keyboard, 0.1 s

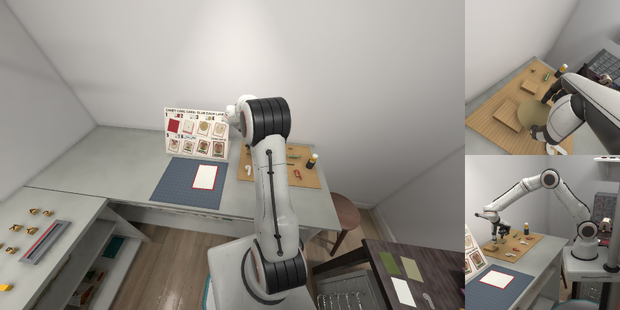R 142 659 695, 2 99 13, 100 -1 -6, 43, tips 21 23 176, 21 109 178, 9 64 89, -14 60 80, -31 59 72. Base. Camera 1566, 0 72 69, 100 0 0

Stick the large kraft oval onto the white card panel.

> a25 s11 x15
